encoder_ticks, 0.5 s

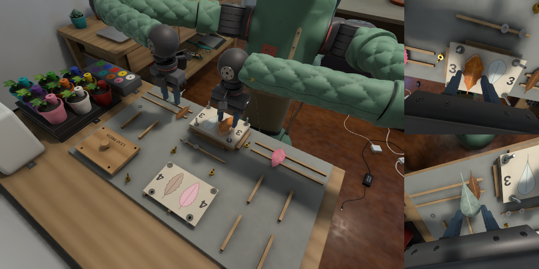R joints 112 67 -100 132 103 -92 75, 559 -300 103, 0 0 -100, 19 98 0, 42. L joints 101 22 -91 120 100 -88 -94, 559 -87 76, 0 0 -100, -18 -98 0, 44. Torso joints 455. Camera 1068 40 598, -60 -26 -75, -40 92 0
3317,2815,916,3546,3215,998,2898,42,3200,2303,1010,3411,3189,1051,983,44,455

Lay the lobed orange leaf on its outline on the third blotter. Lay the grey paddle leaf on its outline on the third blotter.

3316,2815,916,3545,3215,999,2897,41,3195,2303,1006,3411,3182,1054,983,43,455
